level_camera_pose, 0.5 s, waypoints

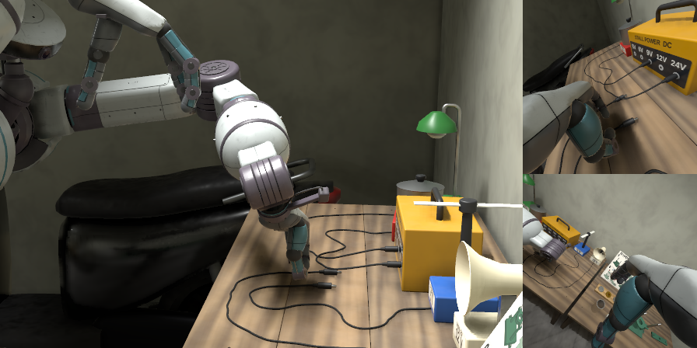R -173 130 1058, 0 100 0, 100 0 1, 119, tips 21 -14 152, 30 130 154, 6 130 155. L 84 530 1444, 18 98 -2, -12 0 -99, 12, tips 24 -35 134, 26 -81 135, 9 -54 92. Base. Camera 558, 0 22 98, 100 0 0
R457533515500600500600500501119t500500500i500500500m500500500 L521632611518598498488500401012t500500500i500500500m500500500 B500500500

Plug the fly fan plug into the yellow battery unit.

L530640610518598498486500401013
